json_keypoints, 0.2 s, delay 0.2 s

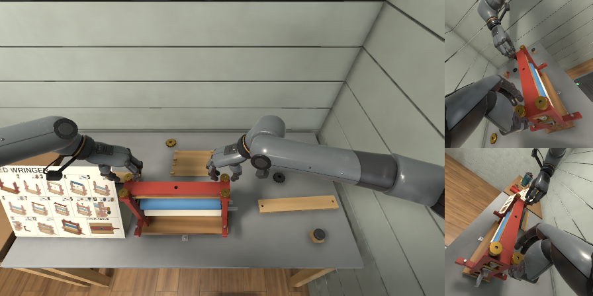R 476 -8 288, 0 -2 -100, 19 98 -2, 35, tips 17 21 124, 26 73 125, 6 72 124, -13 40 67. L 472 294 294, 0 1 -100, -24 97 1, 35, tips 17 -21 124, 26 -72 125, 6 -73 125, -13 -40 66. Base. Head 0 50. Camera 127 0 850, 64 0 -77, 0 -100 0
{"right": {"points": [475.7, -6.4, 408.4, 471.0, -35.5, 288.9, 481.3, 18.6, 288.0], "thumb": [16.8, 20.8, 123.7], "index": [25.9, 72.8, 124.8], "middle": [5.6, 71.9, 124.1], "ring": [-13.1, 40.3, 66.7]}, "left": {"points": [472.1, 292.2, 414.3, 465.3, 320.3, 294.7, 478.7, 266.7, 294.0], "thumb": [17.3, -20.9, 123.7], "index": [25.8, -72.2, 125.0], "middle": [5.6, -72.9, 124.9], "ring": [-13.1, -39.9, 66.3]}, "base": [0.0, 0.0, 0.000], "head": [-0.002, 0.881]}

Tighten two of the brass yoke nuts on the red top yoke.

{"right": {"points": [476.7, -7.1, 410.2, 484.9, -33.7, 290.4, 467.7, 18.3, 290.1], "thumb": [17.0, 20.6, 123.9], "index": [25.8, 72.2, 124.4], "middle": [5.6, 72.0, 124.2], "ring": [-13.2, 40.6, 66.5]}, "left": {"points": [471.3, 290.4, 414.9, 453.6, 311.7, 294.9, 490.7, 270.7, 294.9], "thumb": [17.3, -21.0, 123.7], "index": [25.4, -72.2, 125.0], "middle": [5.6, -73.1, 124.8], "ring": [-13.2, -40.0, 66.2]}}
